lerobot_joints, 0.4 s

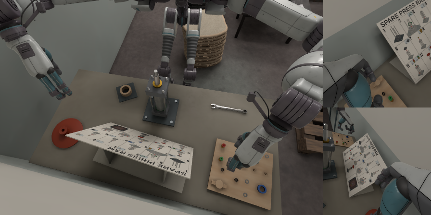R joints 135 69 -73 103 100 -78 -1, 718 -353 304, 0 0 -100, 80 60 0, 87, tips 21 4 153, 34 111 155, 10 111 155. L joints 121 58 -74 94 85 -64 17, 843 287 148, -5 -10 -99, -93 37 0, 23, tips 24 -27 134, 25 -88 135, 8 -54 93. Torso joints 287. Base. Camera 999 88 789, -42 -13 -90, -16 98 -6
{"right_j1.pos": 135.4, "right_j2.pos": 69.2, "right_j3.pos": -72.9, "right_j4.pos": 102.7, "right_j5.pos": 100.1, "right_j6.pos": -77.5, "right_j7.pos": -1.0, "right_grip.pos": 73, "right_thumb_x.pos": 21.5, "right_thumb_y.pos": 4.2, "right_thumb_z.pos": 153.3, "right_index_x.pos": 33.9, "right_index_y.pos": 111.4, "right_index_z.pos": 154.6, "right_middle_x.pos": 9.6, "right_middle_y.pos": 111.5, "right_middle_z.pos": 154.6, "left_j1.pos": 120.8, "left_j2.pos": 57.7, "left_j3.pos": -74.4, "left_j4.pos": 94.1, "left_j5.pos": 84.6, "left_j6.pos": -64.5, "left_j7.pos": 16.6, "left_grip.pos": 20, "left_thumb_x.pos": 24.2, "left_thumb_y.pos": -27.4, "left_thumb_z.pos": 133.7, "left_index_x.pos": 25.2, "left_index_y.pos": -88.4, "left_index_z.pos": 135.1, "left_middle_x.pos": 8.1, "left_middle_y.pos": -54.0, "left_middle_z.pos": 93.1, "t1.pos": 287.4, "forward.pos": 0.0, "left.pos": 0.0, "turn_left.pos": 0.0}

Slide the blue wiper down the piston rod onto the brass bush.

{"right_j1.pos": 135.4, "right_j2.pos": 69.1, "right_j3.pos": -72.9, "right_j4.pos": 102.7, "right_j5.pos": 100.2, "right_j6.pos": -77.6, "right_j7.pos": -1.0, "right_grip.pos": 73, "right_thumb_x.pos": 21.5, "right_thumb_y.pos": 4.5, "right_thumb_z.pos": 153.3, "right_index_x.pos": 33.9, "right_index_y.pos": 111.8, "right_index_z.pos": 154.5, "right_middle_x.pos": 9.5, "right_middle_y.pos": 112.0, "right_middle_z.pos": 154.6, "left_j1.pos": 117.0, "left_j2.pos": 56.1, "left_j3.pos": -73.7, "left_j4.pos": 79.3, "left_j5.pos": 93.2, "left_j6.pos": -61.5, "left_j7.pos": -2.9, "left_grip.pos": 20, "left_thumb_x.pos": 24.3, "left_thumb_y.pos": -27.3, "left_thumb_z.pos": 133.7, "left_index_x.pos": 25.0, "left_index_y.pos": -87.9, "left_index_z.pos": 134.5, "left_middle_x.pos": 8.1, "left_middle_y.pos": -54.0, "left_middle_z.pos": 93.1, "t1.pos": 286.7, "forward.pos": 0.0, "left.pos": 0.0, "turn_left.pos": 0.0}
